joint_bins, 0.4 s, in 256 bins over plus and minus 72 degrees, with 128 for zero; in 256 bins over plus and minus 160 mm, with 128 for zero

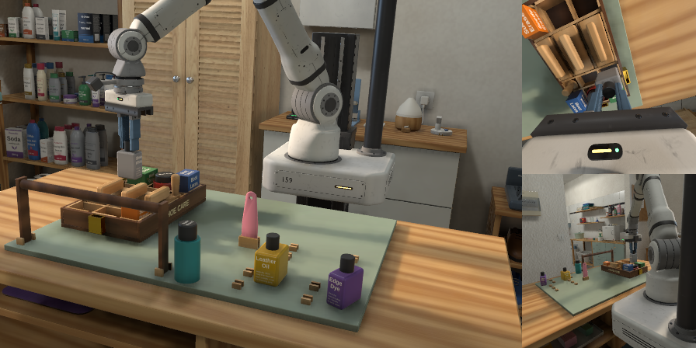R joints 39 28 99 0 53 -23, 479 -341 158, 0 0 -100, -29 -96 0, 22. Torso joints 527. Base. Camera 1525 320 440, -92 -30 -27, -32 95 5

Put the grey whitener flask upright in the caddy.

128 129 129 128 126 128 41 128 128 128 128
